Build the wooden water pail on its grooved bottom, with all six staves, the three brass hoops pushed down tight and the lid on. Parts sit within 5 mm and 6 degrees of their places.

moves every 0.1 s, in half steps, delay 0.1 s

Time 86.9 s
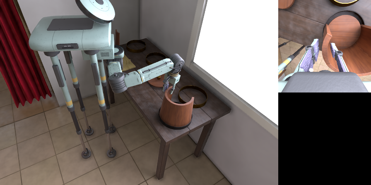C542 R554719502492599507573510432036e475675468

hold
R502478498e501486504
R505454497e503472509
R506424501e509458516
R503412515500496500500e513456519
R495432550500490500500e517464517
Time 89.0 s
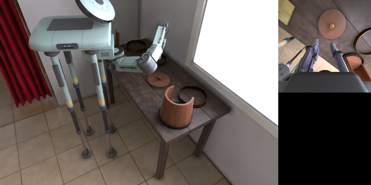C542 R536702582491600503595510470036e516661493

R449502601502482500500e572508584
R445502602502482500500e565502591
R444502598500482500500e563508599
R440502597502482502500e554504603
R434504596502482502500e542496605
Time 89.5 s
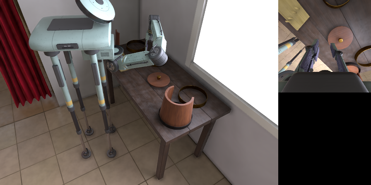C542 R523703607490600501598510485036e533662516

R433502591502484500500e537504610
R429502587502484500500e530506613
R428502584502482500500e518500613
R422502585500482500500e514506623
R420502583502482500500e506510623
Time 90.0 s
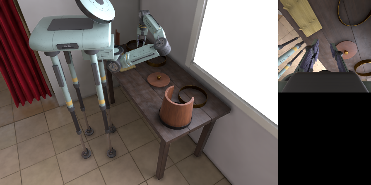C542 R505703630490599499599510501036e542662545

R418504581502482500500
R417502578502484500500e485504617
R413500576502484500500e480514622
R415502574502484500500
R415502574502482500500
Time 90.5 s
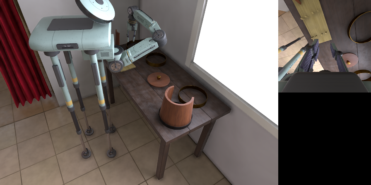C542 R483704650490599498598510516036e540664576

R415502576502482500500
R415502574502484500500
R413502576502484500500e435492592
R415502576502484500500e429494587
R415502576502482500500e423500586
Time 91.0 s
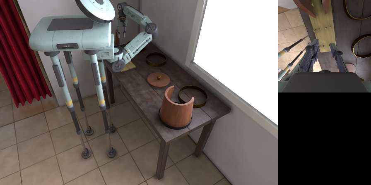C542 R461704669491599496595510530036e527663603

R415502574502482500500e420504581
R417502574502484500500e415506576
R417502574502484500500e410508571
R422502571502484500500e409512563
R437502558502488500500e422510547
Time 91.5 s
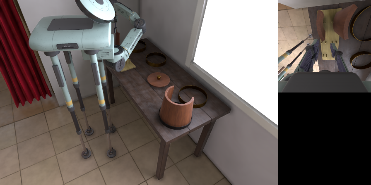C542 R439705688491599495589510544036e505664624

R456500541502492500500e444506530
R482500523502496500500
R494500509
hold
hold
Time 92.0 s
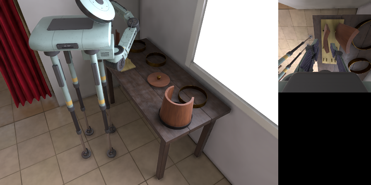C542 R431705696491599494587510549036e492666631

hold
hold
R500516500500498500500
R498534498
R496546497
R496546497
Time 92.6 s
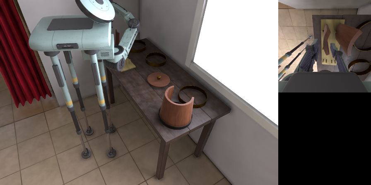C542 R431710695491599495586510550036e493667631

R496544497e510516502
R496538497e508510499
R498522500
hold
hold
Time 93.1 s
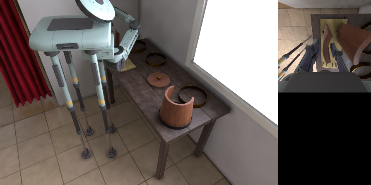C542 R430718695491599495586510550036e495671632

R500498500500500500464
hold
hold
hold
hold
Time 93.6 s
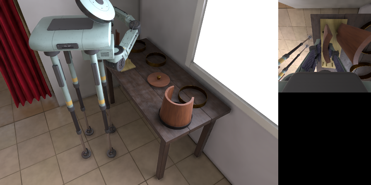C542 R430718695491599495586510550017e495671632

hold
hold
hold
hold
hold
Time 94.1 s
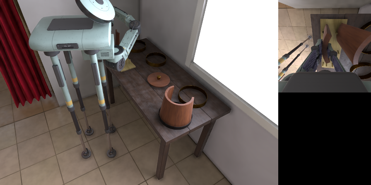C542 R430718695491599495586510550013e495671632

hold
hold
R500478500
R500454500
R500426498
R505414493500502500500e488460486
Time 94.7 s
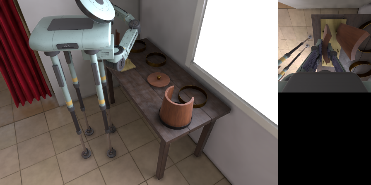C542 R430712695491599495586510550013e495670632

R523418476500512500500e513456474
R545438455500524500500e546460458
R567464435500534500500e582474442
R577486421500540500500e601500437
R582498415498544502500
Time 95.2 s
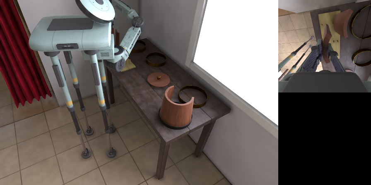C542 R440697685491600497594510534013e502660624

R580500417498544502500
R582500417498544500500
R580500417498544500500
R582502415498544502500
R582502415498544502500e568520407
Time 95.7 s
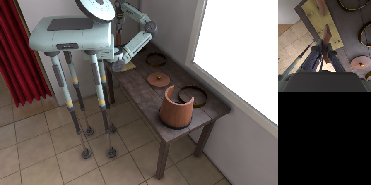C542 R460697664490599501599511496013e526661603

R585500414498544500500e564526404
R582500415498542500500e553518398
R582500417498544500500e543508386
R582500415498544500500e534508380
R582500415498544502500e526512377
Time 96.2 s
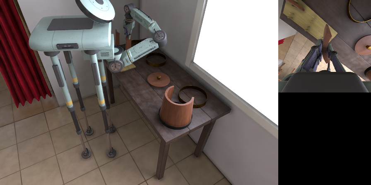C542 R481697642491599505591511459013e541664576

R582500415498544502500e514504366
R583500413498544500500e503502362
R580498417498544500500e495508371
R580500417498544500500
R580502415500544500500
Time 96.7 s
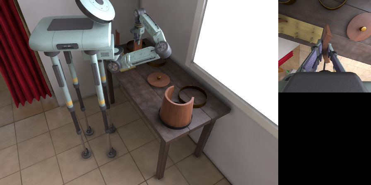C542 R502697621492599508568511428013e544667543

R579502413500544500500e473524381
R577504412498544500500e451500375
R577504410498544500500e441496378
R573504412500542500500e438504391
R574506408500544500500e435510401
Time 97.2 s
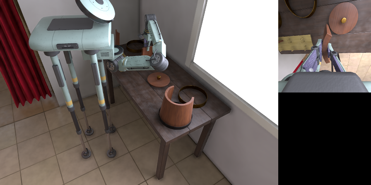C542 R522698599496599510536511407013e535670512

R572506407498544500500e433508411
R570506407498544500500e419488418
R567508409500542500500e421492429
R565508408500542498500e433506441
R568508407500544498500e444516451
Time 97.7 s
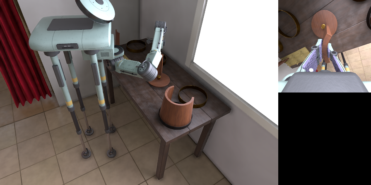C542 R540700575499599511499511401013e517671489

R568510407498544500500e438496458
R568510405498544500500e435478468
R566508406498542500500e446484474
R568508405500542498500e459498478
R568508407500542498500e472504485
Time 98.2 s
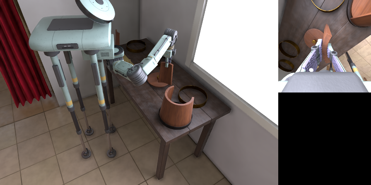C542 R557702550503599510461511409013e501670479

R567508409498544498500e481502491
R568508407498544500500e489502494
R566510404500544500500e493504495
R564512404500544500500e496502497
R562514406498544498500e500502500
